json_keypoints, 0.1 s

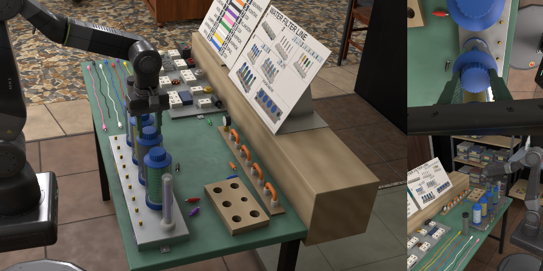R 461 -31 203, 0 0 -100, -99 -17 0, 43. Base. Camera 330 -1166 957, 21 80 -56, 97 -23 2
{"arm": {"points": [460.3, -30.7, 323.0, 491.7, -25.8, 203.1, 430.0, -36.3, 202.9]}, "base": [0.0, 0.0, 0.000]}

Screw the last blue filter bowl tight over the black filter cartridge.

{"arm": {"points": [460.1, -30.3, 322.5, 487.7, -39.7, 202.6, 432.8, -21.9, 202.4]}, "base": [-0.2, -0.2, 0.000]}
